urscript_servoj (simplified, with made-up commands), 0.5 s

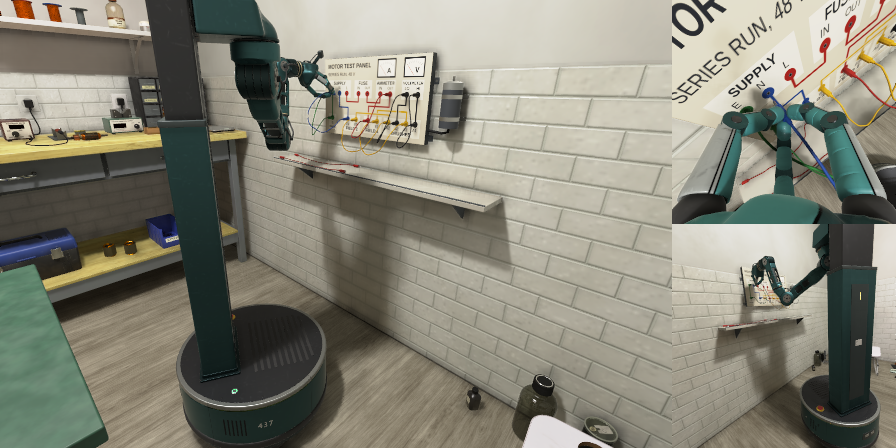R joints -71 49 117 -44 -80 160, 423 418 1116, 83 6 -56, -39 -64 -66, 7, tips 0 -9 151, 11 7 152, -12 7 152. Torso joints 518. Base. Camera -40 -1054 1133, 30 88 -37, 95 -32 1
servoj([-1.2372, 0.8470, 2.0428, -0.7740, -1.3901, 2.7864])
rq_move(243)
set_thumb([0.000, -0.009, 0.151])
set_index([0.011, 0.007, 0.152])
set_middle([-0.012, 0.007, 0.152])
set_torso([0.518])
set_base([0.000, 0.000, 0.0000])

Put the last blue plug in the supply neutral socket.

servoj([-1.2132, 0.8576, 2.0166, -0.7526, -1.3728, 2.8015])
rq_move(255)
set_thumb([0.000, -0.002, 0.147])
set_index([-0.001, -0.001, 0.145])
set_middle([0.002, 0.003, 0.145])
set_base([0.000, 0.000, 0.0001])
